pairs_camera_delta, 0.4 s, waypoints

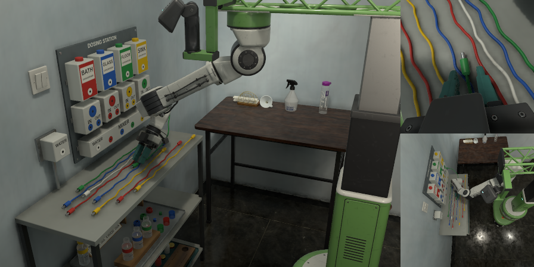R -270 114 1776, -42 89 -15, -75 -25 61, 32. Base. Camera 842, -2 -91 -40

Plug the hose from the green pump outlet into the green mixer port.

position x=-10 y=+9 z=-13 rotation rx=+0.0 ry=-0.1 rz=+0.0 grip=-9 | base forward=+0 left=+0 turn_left=+0.0
